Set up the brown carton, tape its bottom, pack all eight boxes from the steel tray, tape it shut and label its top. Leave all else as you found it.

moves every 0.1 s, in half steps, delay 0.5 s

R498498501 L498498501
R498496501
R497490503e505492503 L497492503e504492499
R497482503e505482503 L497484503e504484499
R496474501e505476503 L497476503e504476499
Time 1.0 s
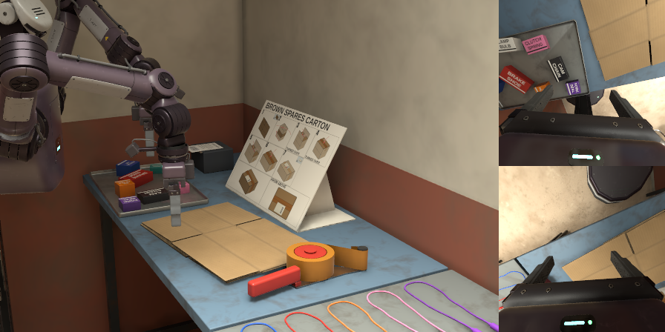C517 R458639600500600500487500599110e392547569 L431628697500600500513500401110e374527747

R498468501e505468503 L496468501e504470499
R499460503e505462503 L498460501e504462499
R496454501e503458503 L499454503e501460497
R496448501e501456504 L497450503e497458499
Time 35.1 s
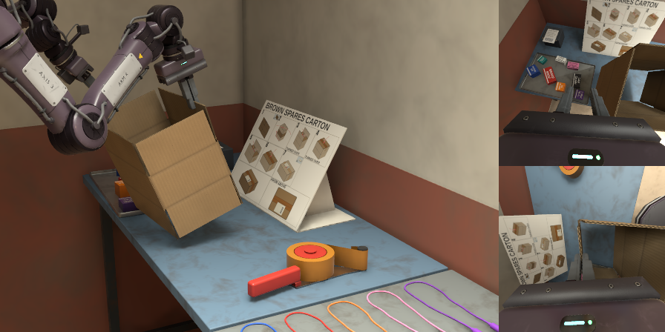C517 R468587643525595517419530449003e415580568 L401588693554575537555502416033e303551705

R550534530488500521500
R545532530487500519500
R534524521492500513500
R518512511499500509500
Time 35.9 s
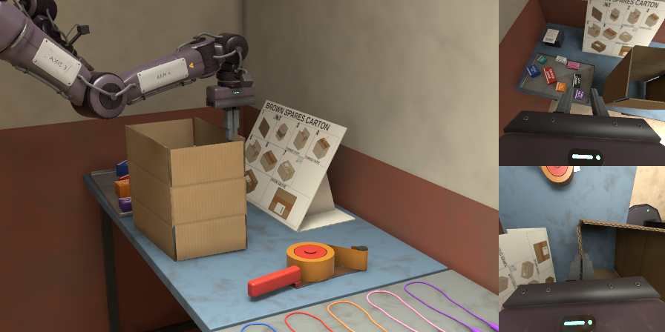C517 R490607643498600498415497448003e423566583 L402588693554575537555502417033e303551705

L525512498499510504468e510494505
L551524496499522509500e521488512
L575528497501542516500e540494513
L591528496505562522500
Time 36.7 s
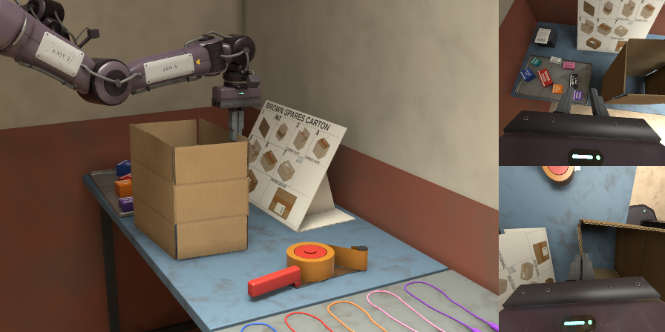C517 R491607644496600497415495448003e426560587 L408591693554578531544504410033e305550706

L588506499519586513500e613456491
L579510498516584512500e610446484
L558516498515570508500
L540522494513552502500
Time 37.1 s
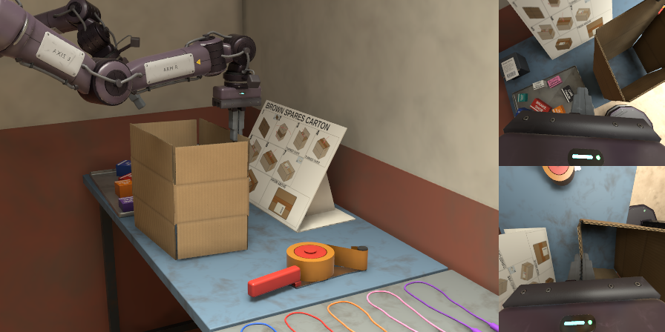C517 R491607644496600497415495448003e426560587 L430597693550586507485516402000e322552706

L532534475506528500500
L535536457502508499500
L537524444
L537512440
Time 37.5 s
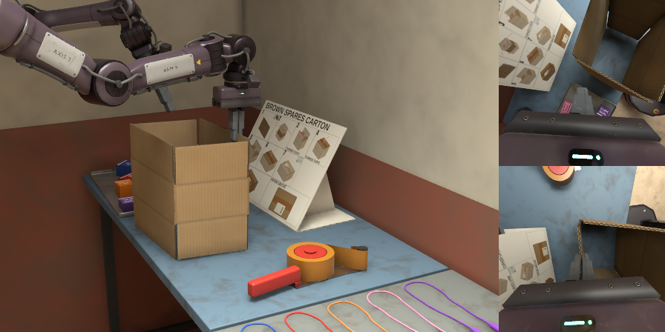C517 R491607644496600497415495448003e425560587 L449600693539591489429522434000e346543704

L535512438
L532522437
L518536438
L498546442
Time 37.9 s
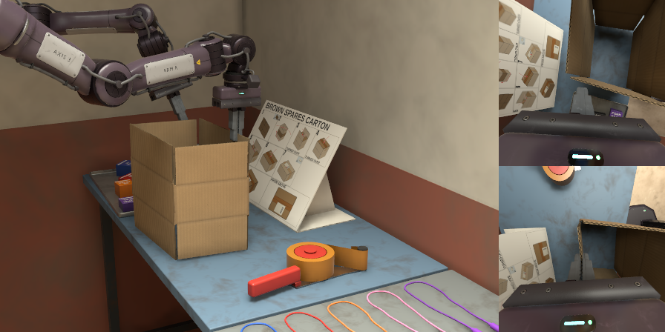C517 R491607644496600497415495448003e425560586 L457607687536592485417524449000e357541699

L480552450
L468556460
R501504497 L463562476
L460570494
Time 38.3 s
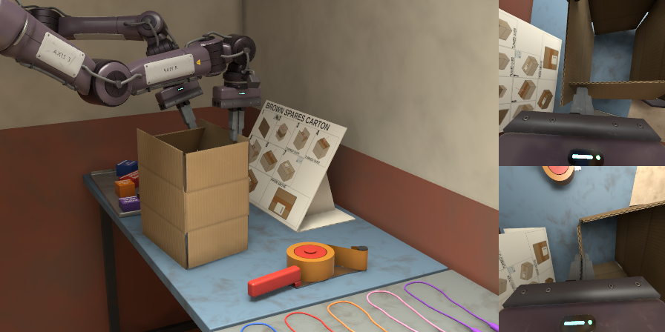C517 R491607644496600497415495447003e425560586 L464611675536592486418524448000e365543692

L461574510
L463570522
L471546522
L478528516
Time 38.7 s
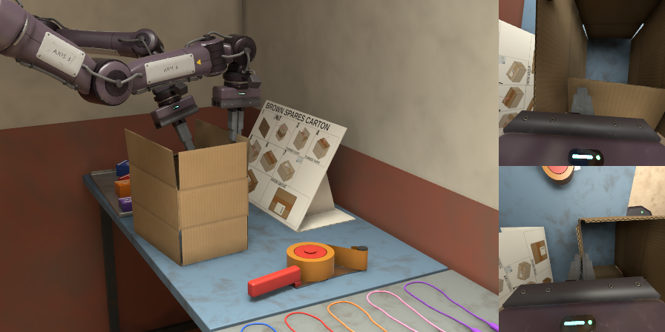C517 R491607644494600496416493446003e426560587 L461621666538592486418526448000e363550690

hold
hold
hold
R500504494497502499528 L496478501
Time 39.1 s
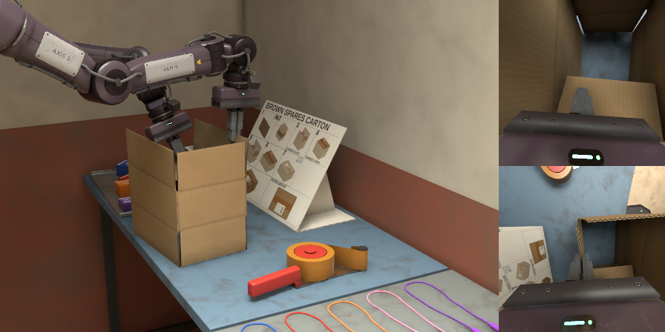C517 R491607644494600497416494447003e426559587 L456632667537592485418525449000e358555691

L499446498
L503414495
R498502494 L499394496
R498482494 L494384500
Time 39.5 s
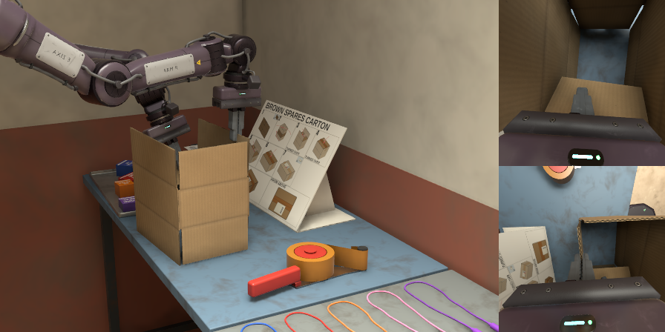C517 R491607644495600498415495447003e425560587 L456633667537592485418525449000e358555691

R499454496 L489386506503504501500e512446517
R499432498 L471408515516524503500e509422527
R499426498 L450438522531546505500e500410532
R499430496 L431472528540560508500e487410531
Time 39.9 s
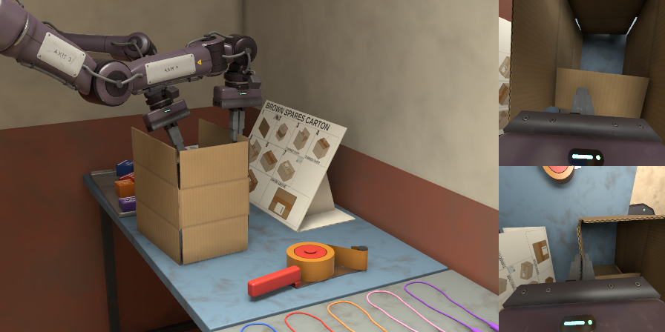C517 R491607645495600498415494448007e425560587 L456619667536592486418524448000e358552693

R497442497 L417498531543570511500e479412528
R497466497 L414508534542574514500e478416522
L419508534541574516500e481426512
L424504533536570520500e489436504
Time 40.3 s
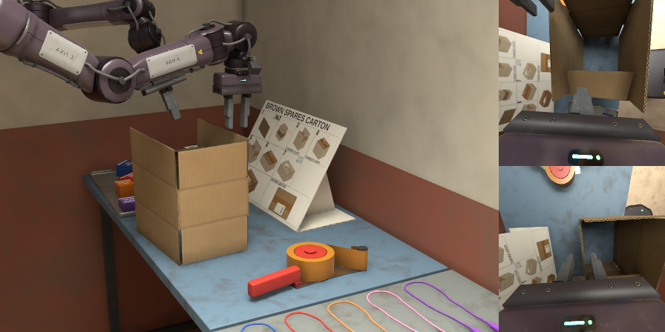C517 R492597645496600497415495448031e427559587 L452598670534594490412528462000e359540698

L433500528531562519500e493442498
L445500520524548515500e493462498
R499496496 L461496515514532512500e492476501
L477498507507516508500e501486497
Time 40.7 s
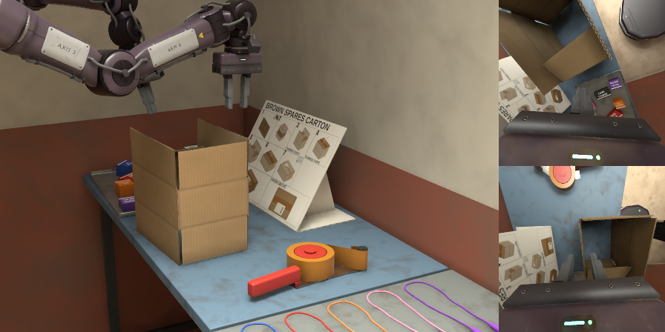C517 R492587644496600497415495448031e429556587 L435597677524597505405523521000e354520705

hold
L499500498500500500500
hold
L497498497 B500500499
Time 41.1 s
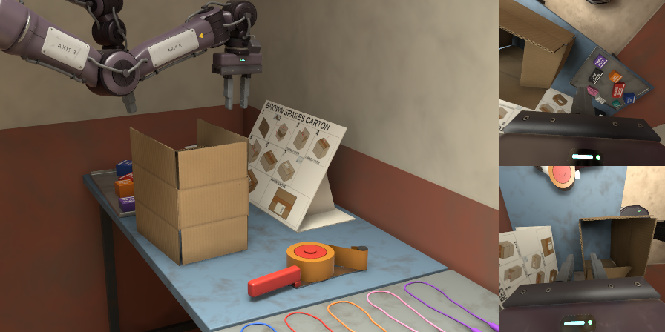C517 R492587644496600497415495448031e429556587 L421597683517597517422503562000e350508706

B505502490
B512506474
L504500499 B520509457
B526511445
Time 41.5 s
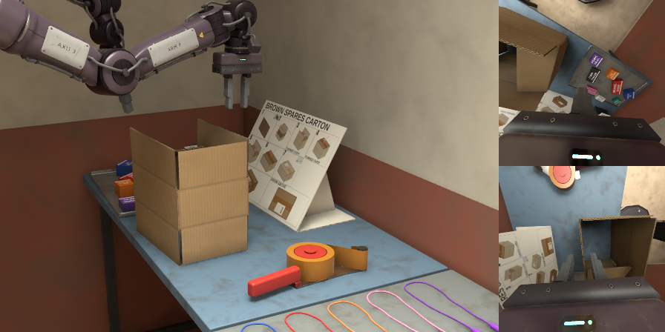C517 R492587645496600497415495448031e429555587 L420598684516597518424500566000e349506706

B530512440
B530511440
B526510447
B519508459
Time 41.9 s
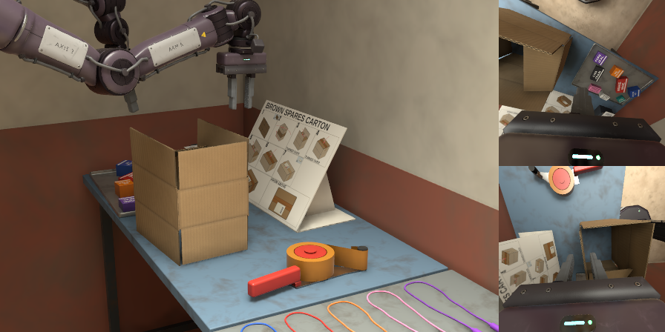C517 R496586639496600497412495453031e430555586 L426597682517597517428500569000e355506708

B511505475
hold
hold
hold
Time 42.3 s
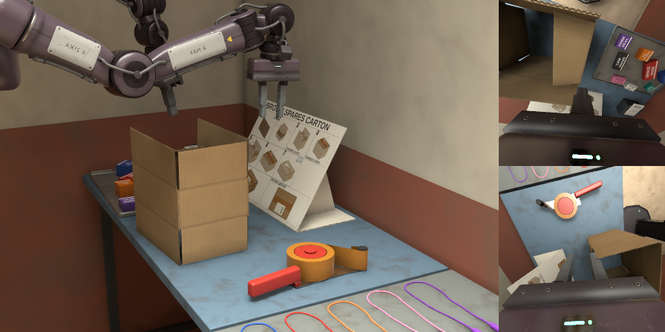C517 R514588620495600498405494470031e438555580 L453598675519597514442500581000e385506713

hold
hold
hold
hold
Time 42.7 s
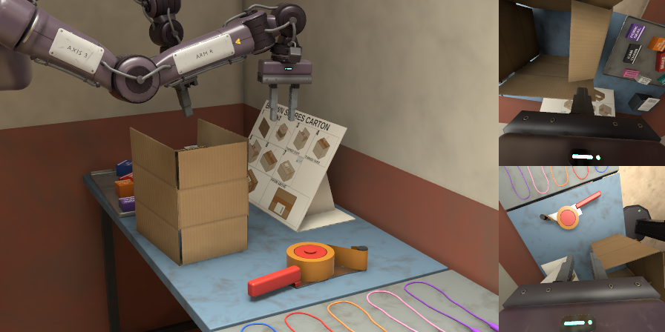C517 R517587612495600498403495476031e440556576 L460597671520597513447500585000e399506713

hold
hold
hold
R497500497498502492469 L499498498500502500540
